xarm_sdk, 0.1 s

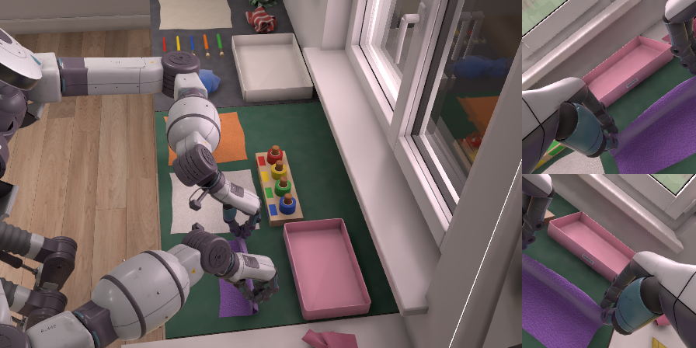R 755 -329 76, 1 0 -100, 98 21 1, 0, tips 22 49 152, 30 67 155, 6 65 152. L 733 -127 75, 1 0 -100, -100 0 -1, 0, tips 22 -48 154, 31 -66 156, 5 -62 154. Base. Camera 675 -1175 1287, 7 72 -69, 100 -6 4
right.set_servo_cartesian([755.4, -329.2, 75.6, 179.4, 0.2, 102.0])
right.set_gripper_position(0)
right.move_thumb(21.6, 49.4, 152.0)
right.move_index(30.1, 66.9, 154.6)
right.move_middle(6.1, 65.4, 152.4)
left.set_servo_cartesian([732.7, -127.4, 75.2, -179.6, 0.1, -89.9])
left.set_gripper_position(0)
left.move_thumb(22.2, -47.6, 154.2)
left.move_index(30.5, -66.3, 155.5)
left.move_middle(5.3, -62.1, 154.5)
base.move(0.0, 0.0, 0.0)

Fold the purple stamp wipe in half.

right.set_servo_cartesian([766.4, -327.4, 65.3, 179.3, 0.2, 102.0])
right.set_gripper_position(4)
right.move_thumb(22.7, 57.5, 149.2)
right.move_index(29.5, 59.6, 151.9)
right.move_middle(6.1, 65.9, 152.8)
left.set_servo_cartesian([743.0, -125.8, 64.9, -179.6, 0.1, -89.9])
left.move_thumb(22.8, -64.0, 148.6)
left.move_index(29.8, -55.4, 151.4)
left.move_middle(5.9, -57.3, 152.1)
